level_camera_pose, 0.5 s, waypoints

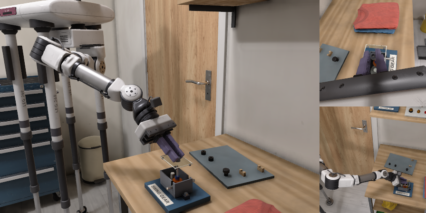R 38 304 638, 57 61 -55, -69 -1 -73, 14. Base. Camera 428, -1 25 97, 100 3 0
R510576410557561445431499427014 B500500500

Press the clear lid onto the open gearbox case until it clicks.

R509579409557561444430499428008
